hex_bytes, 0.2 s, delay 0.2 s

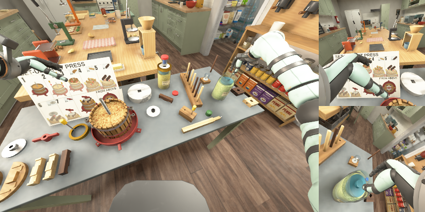R 413 337 532, 1 100 0, 15 0 99, 15, tips 13 20 105, 13 59 105, 5 36 62. L -354 221 336, 49 77 41, 65 0 -76, 81, tips 13 10 103, 18 -89 104, 3 -89 105. Base. Head 0 42. Camera 540, 0 77 63, 100 0 0

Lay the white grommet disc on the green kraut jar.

8C979C74B7F8858836B158007E6800800820800800800800800800800800800800000800800800800800800800800800800800800800800
